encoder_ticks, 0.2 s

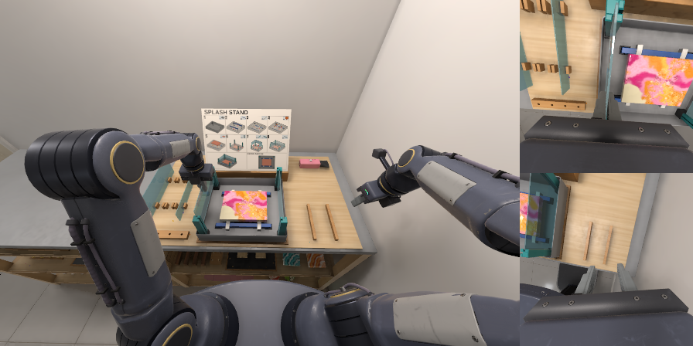R joints -104 14 -128 114 2 54 -41, 366 -329 261, 25 7 -97, 26 -97 0, 40. L joints -27 32 -34 94 -3 58 -2, 485 227 175, 0 0 -100, -2 -100 0, 2. Torso joints 577. Base. Head 0 47. Camera 52 -1 731, 68 0 -73, 0 -100 0
864,2202,595,3347,2075,2666,1581,40,1741,2411,1662,3117,2011,2705,2025,2,577,0,0,2048,2047,2582

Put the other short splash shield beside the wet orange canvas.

864,2202,594,3347,2075,2665,1581,40,1760,2436,1670,3139,2019,2656,2019,0,577,0,0,2048,2047,2582
